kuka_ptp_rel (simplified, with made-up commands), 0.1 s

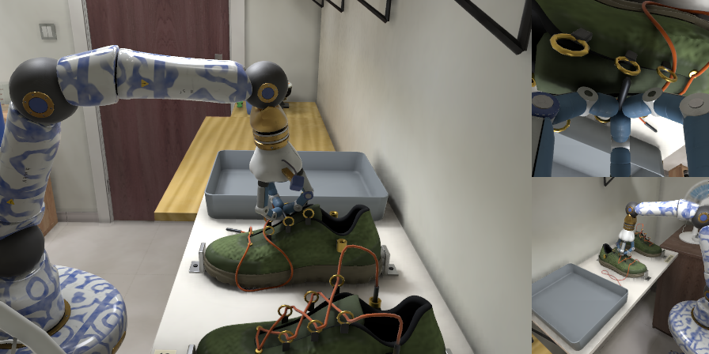R joints 22 22 43 79 -6 75 -164, 548 115 1192, 11 21 -97, -99 -1 -11, 4, tips 0 -11 133, 8 6 133, -7 4 132. Torso joints 573. Base. Camera 642 -643 1567, -15 92 -37, 99 17 1

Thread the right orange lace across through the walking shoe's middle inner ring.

PTP_REL {A1 -0.19, A2 0.34, A3 -0.08, A4 -0.44, A5 -0.20, A6 0.15, A7 0.05}
GRIP(2.4)
